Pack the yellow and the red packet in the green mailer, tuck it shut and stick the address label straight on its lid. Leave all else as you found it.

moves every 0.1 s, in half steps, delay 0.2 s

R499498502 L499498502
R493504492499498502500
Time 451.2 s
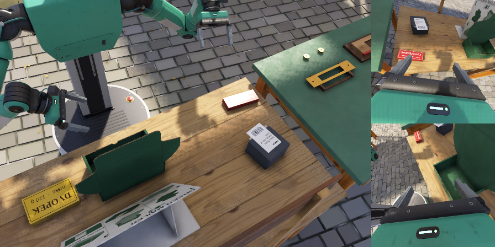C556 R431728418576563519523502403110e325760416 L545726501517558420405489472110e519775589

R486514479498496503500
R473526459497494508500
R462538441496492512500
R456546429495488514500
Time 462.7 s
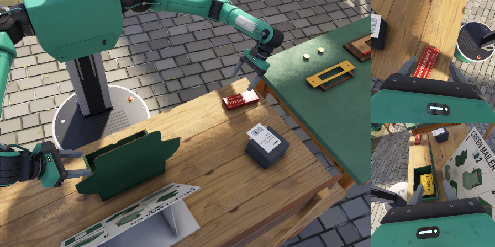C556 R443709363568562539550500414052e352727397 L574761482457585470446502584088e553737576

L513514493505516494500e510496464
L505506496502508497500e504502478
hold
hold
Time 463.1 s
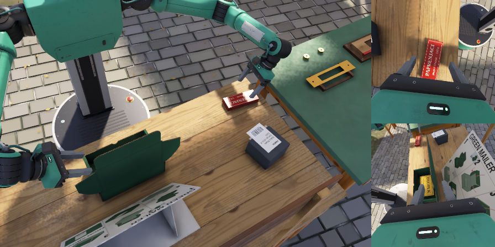C556 R443708363568562540550500414046e352727397 L579765480457588482461500592088e556734570

hold
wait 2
L496496502
L495494504
hold
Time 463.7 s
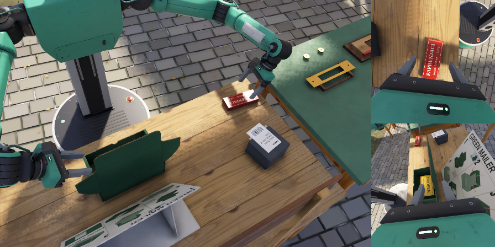C556 R443708363568562540550500414046e352727397 L579765480457588482462500592088e556734570

hold
L497498500
L497500500
L499510502e503494500
L498524503e504486505
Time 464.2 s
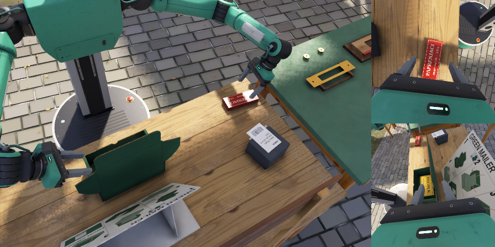C556 R443708363568562540550500414046e352727397 L578765480457588482462500592088e556734570

L499538504e499498504
L501550506501500498492e496512499
L499552504
L499544502498500499495
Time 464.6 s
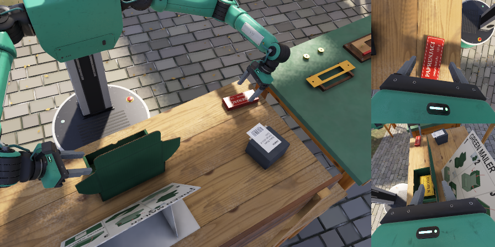C556 R443708363568562540550500414046e352727397 L579775481457589483462499592080e556733572

L499536502
L499528502
L496516502
hold
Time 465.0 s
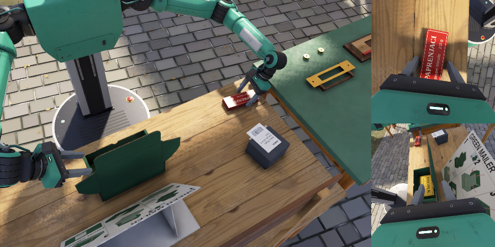C556 R443708363568562540550500414046e352727397 L579782481457589482462500592076e555736572

hold
L499496502500500500493
hold
L497498500500500500493
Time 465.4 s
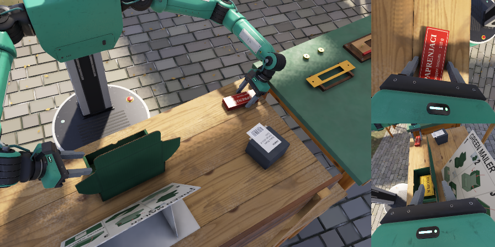C556 R443708363568562540550500414046e352727397 L579783481457589482462500592069e555736572

hold
L497496500500500500493
hold
L499496502500500500493
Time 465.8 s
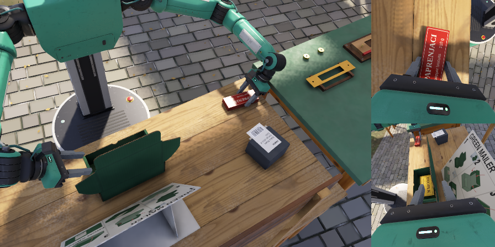C556 R443708363568562540550500414046e352727397 L579783481457589482462500592058e555736572

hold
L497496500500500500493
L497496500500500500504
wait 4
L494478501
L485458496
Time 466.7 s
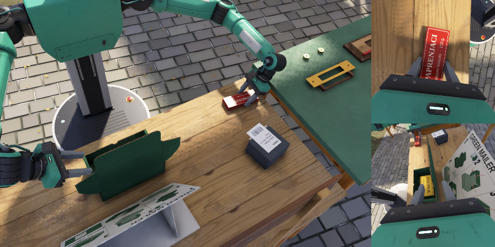C556 R443708363568562540550500414046e352727397 L579783481457589483462499592057e555736571

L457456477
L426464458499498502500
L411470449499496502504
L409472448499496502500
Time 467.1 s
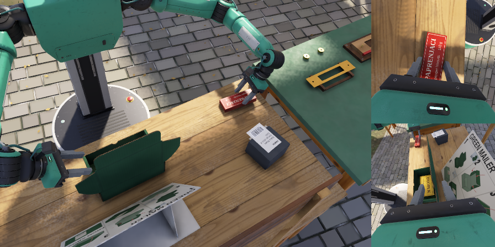C556 R443708363568562540550500414046e352727397 L568774474457589482461500592058e555735571

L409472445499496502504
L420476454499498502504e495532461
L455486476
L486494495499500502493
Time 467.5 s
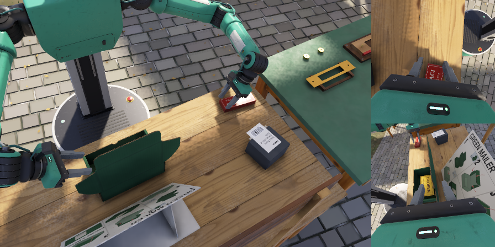C556 R443708363568562540550500414046e352727397 L552770464457588480459500591046e555740565

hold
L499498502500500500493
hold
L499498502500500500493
